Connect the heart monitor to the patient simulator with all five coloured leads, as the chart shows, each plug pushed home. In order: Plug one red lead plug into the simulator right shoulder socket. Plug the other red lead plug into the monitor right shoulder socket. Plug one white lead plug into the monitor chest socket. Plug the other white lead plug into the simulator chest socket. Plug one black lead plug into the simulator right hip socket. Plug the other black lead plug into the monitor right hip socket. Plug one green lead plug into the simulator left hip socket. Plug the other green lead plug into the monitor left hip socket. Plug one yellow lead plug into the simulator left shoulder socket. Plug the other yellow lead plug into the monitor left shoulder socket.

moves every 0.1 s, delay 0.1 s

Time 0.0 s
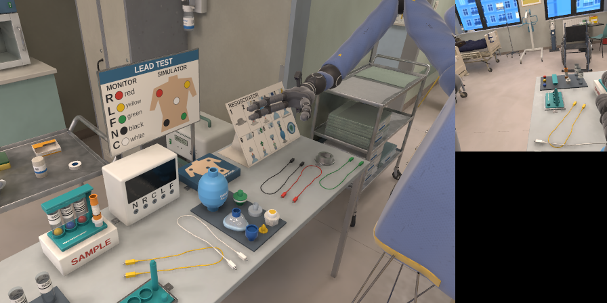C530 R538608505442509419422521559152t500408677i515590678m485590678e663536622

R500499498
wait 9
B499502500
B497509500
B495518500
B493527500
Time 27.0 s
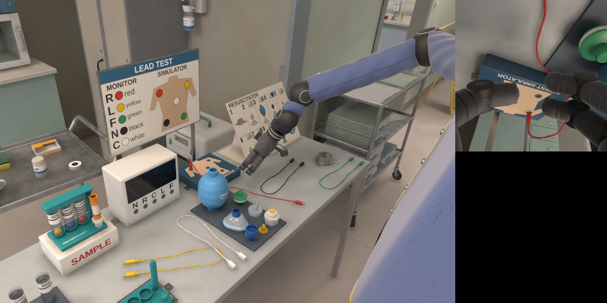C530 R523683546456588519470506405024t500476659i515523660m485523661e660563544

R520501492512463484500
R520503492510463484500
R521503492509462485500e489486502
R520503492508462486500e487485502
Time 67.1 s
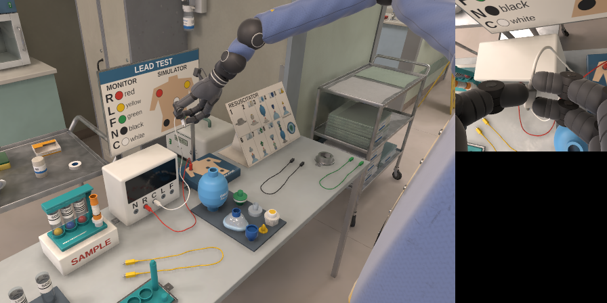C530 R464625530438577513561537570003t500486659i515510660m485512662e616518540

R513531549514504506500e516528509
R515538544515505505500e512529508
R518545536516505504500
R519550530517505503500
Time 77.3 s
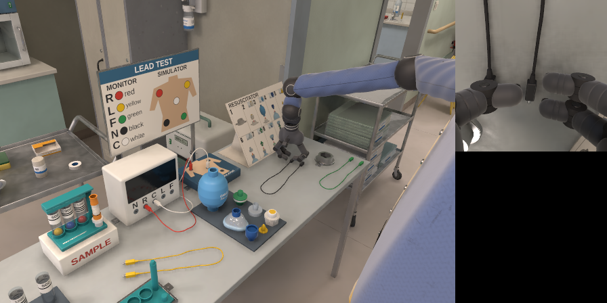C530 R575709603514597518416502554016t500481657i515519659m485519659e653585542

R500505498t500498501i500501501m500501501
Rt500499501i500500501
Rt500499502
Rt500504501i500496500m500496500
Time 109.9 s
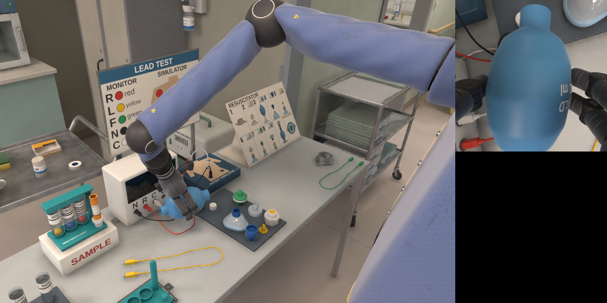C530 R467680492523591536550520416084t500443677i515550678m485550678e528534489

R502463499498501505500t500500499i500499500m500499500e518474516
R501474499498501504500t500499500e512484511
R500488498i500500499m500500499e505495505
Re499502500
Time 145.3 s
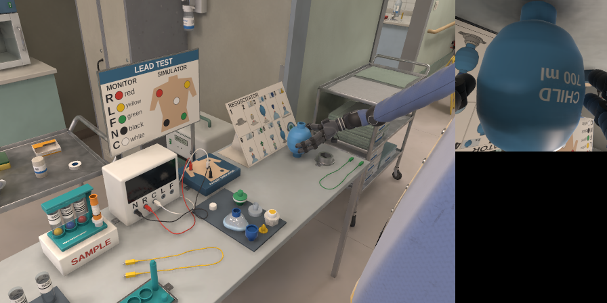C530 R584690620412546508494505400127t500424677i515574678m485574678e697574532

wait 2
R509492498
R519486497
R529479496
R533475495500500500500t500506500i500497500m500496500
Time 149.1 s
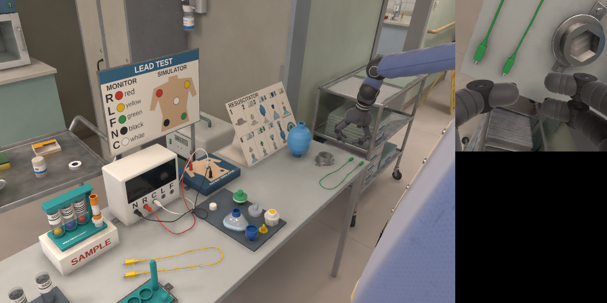C530 R639689610495599516407490535024t500476659i515522660m485522660e711556526

R507513495501517492500e476501513
R506515496502517493500e474502514
R503520497502516494500
R502524497502513495500
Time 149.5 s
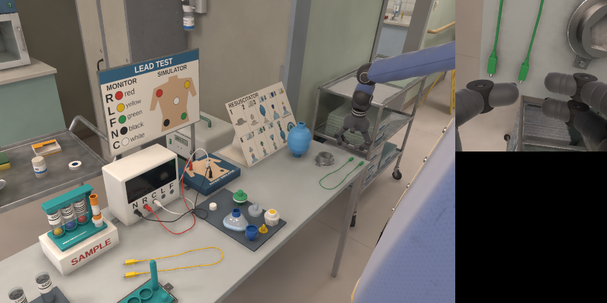C530 R642694609508598516417498555024t500476659i515522660m485522660e705556530

R500516498501507496500
hold
hold
R501497498
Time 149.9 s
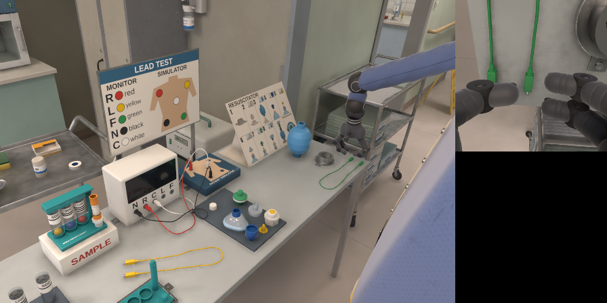C530 R643702609516597516424502565024t500476659i515522660m485522660e698559533

R501499499t500503500i500497501m500497500
R502506500t500503499i500498500m500497499
R504513500t500502500i500497500m500498500
R504516500t500503499i500497499m500497499
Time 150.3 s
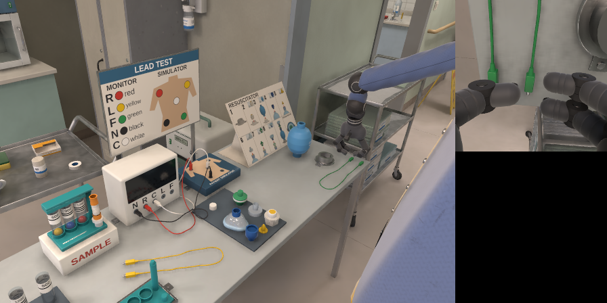C530 R643703609516597516424501565020t500478658i515521660m485520660e698559533

R502515499t500501500i500499500m500499500
R500511499501500501500m500501500
R501507499m500501500
hold
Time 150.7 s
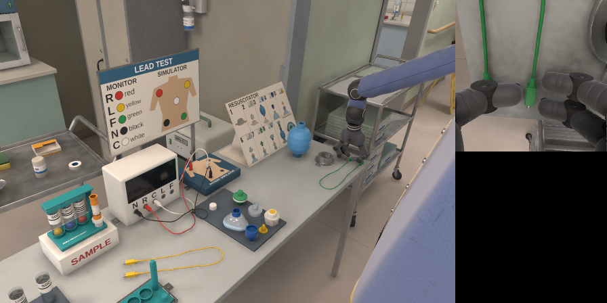C530 R644710610515597516424501565017t500480658i515519660m485519660e696562534

Rt500499501
R500500499
Rt500504501i500496500m500496500
Ri500495500m500495500
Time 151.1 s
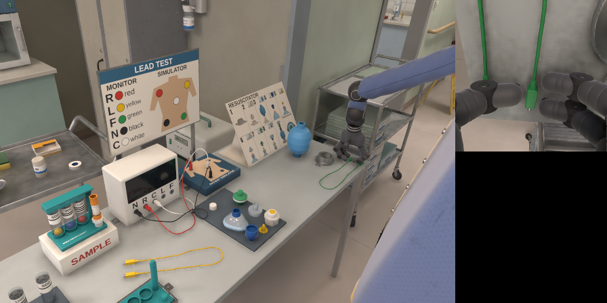C530 R645711610515597516424501565017t500480658i515519660m485519660e695562534

Rt500505500i500495500m500495500
Rt500504500i500495500m500495500
Rt500504500i500495500m500495500
Rt500503500i500495500m500495500
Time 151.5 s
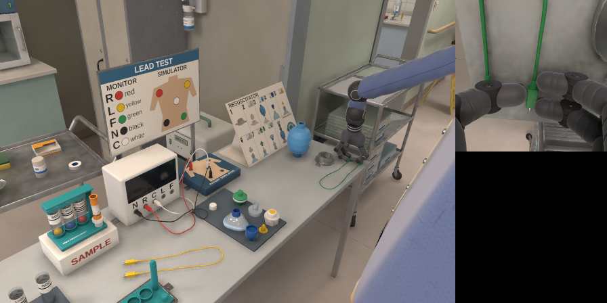C530 R645711610516597516424502565007t500484658i515514660m485514660e695562534

Rt500499500i500495500m500500499
Rt500503498i500497498m500497498
Rt500510495i500492495m500491495
Rt500516491i500488492m500486493
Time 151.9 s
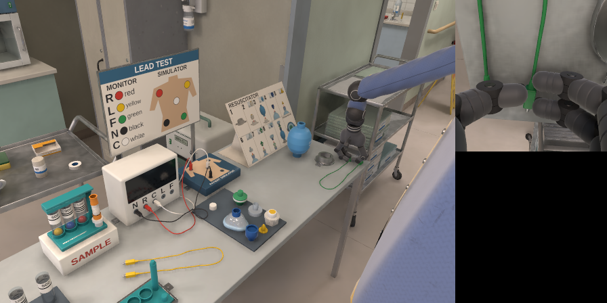C530 R644711610515597516424501565004t500485658i515510661m485512660e695562534

Rt500517490i500487492m500485492
Ri500486492
hold
Ri500486491
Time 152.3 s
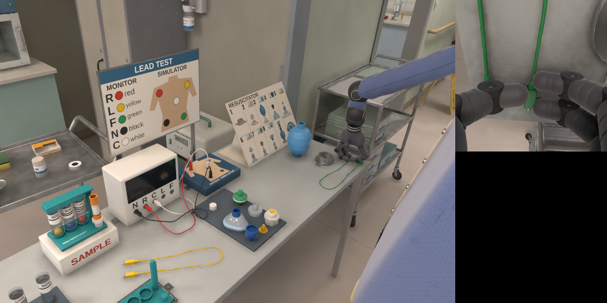C530 R645711610515597516424501565003t500486658i515511661m485513660e696562534

Rm500484491
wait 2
R498485497
R494470493501501502500e511490496
R481464482503505507500e521489491
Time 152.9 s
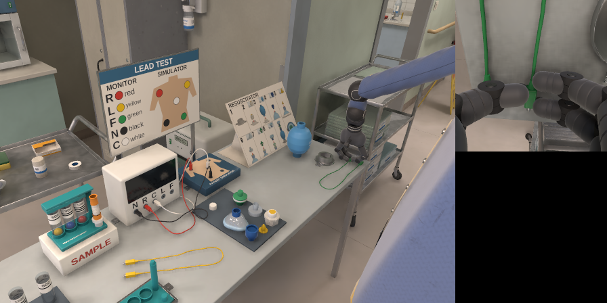C530 R644709609515597516424501565003t500486658i515510661m485513661e697562534

R468467470504508511500e526492488
R459472463505510514500e523496488
R455477460505511515500
R454478460504512516500
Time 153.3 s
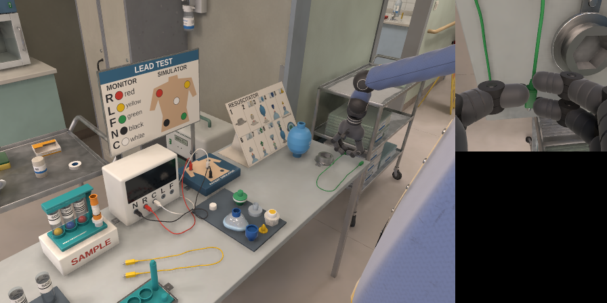C530 R629694597501597523434483573003t500486658i515510661m485513661e710557527

R454479460503511517500
R452480461502511518500
R451481462502511518500
R448483465501511518500e502500499
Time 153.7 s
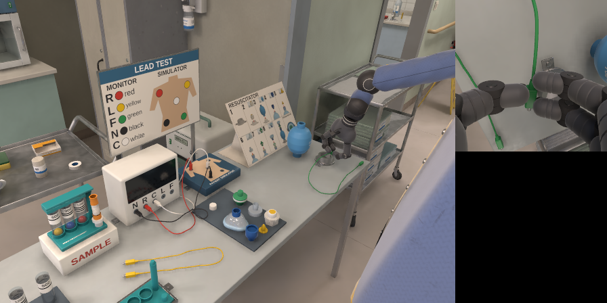C530 R611687583485595529451467581003t500486658i515510661m485513661e716558523

R446486469501511519500e496501501
R442489475501510520500e491504504
R440493479500510520500e486508508
R438495485499510520500e481509512
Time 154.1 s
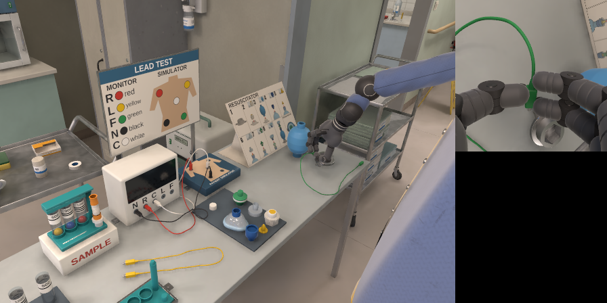C530 R587681571466587535475455586003t500486658i515511661m485513661e714558524

R438498488499509520500e475511513
R437499492499509520500e471512515
R437500494498508521500e466517514
R437501494497508521500e465522513
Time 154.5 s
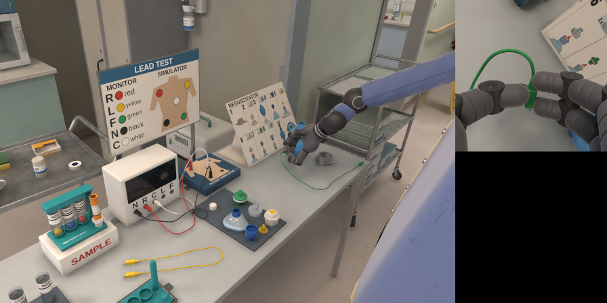C530 R556680567447574541505454589003t500486658i515511661m485513661e698564533

R437501494497508521500e462523513
R437502494497507520500
R437502494497506520500
R437502494497506521500e456535507
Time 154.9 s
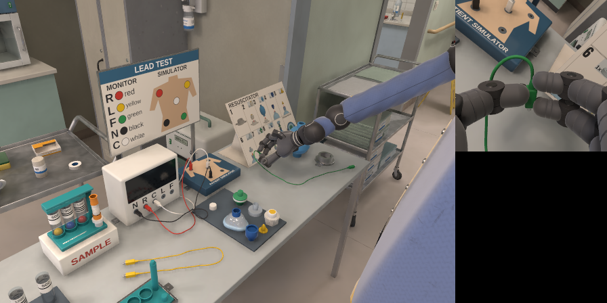C530 R532681566435561544524462589003t500486658i515511661m485513661e685571537

R438504495496506522500e452537505
R444512498495505524500e454545500
R454519502494505526500e458553494
R471521503495504523500e468548491
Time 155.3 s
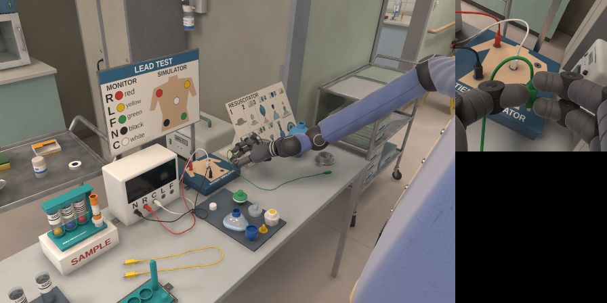C530 R503684566421539547543481588003t500486658i515510661m485513661e662591539

R485518503497503517500
R495510501499501510500
R499503499
Rt500515491i500487492m500484492
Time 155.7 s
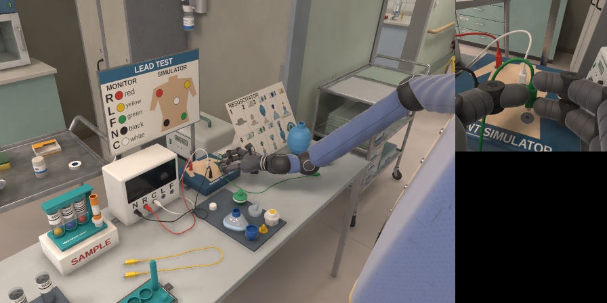C530 R497690567416526548548495587003t500486658i515511661m485513661e656601537

Rt500512493i500489494m500487493
hold
hold
R500499499
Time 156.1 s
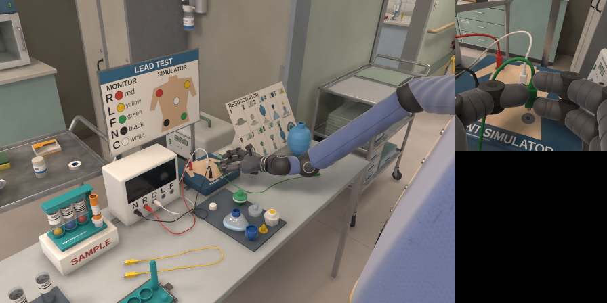C530 R497690567416524548548495587003t500486658i515510661m485513662e656601537

R501500499
hold
hold
hold
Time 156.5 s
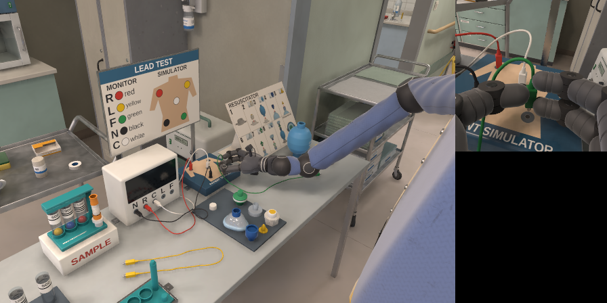C530 R497691568416524548549495587003t500486658i515510661m485513662e656602537

R499499498
R499501498
R499503499
R500504499
R500503499
